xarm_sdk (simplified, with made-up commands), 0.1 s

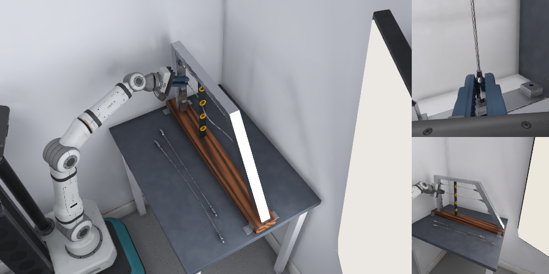R 676 168 253, 93 0 -38, -38 -1 -93, 11. Base. Camera 194 -910 1322, 30 56 -77, 88 -48 -1
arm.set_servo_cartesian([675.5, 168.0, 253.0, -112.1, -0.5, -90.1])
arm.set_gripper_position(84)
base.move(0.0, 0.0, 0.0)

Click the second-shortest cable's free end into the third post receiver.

arm.set_servo_cartesian([675.3, 176.2, 251.8, -112.0, -0.3, -89.9])
arm.set_gripper_position(0)
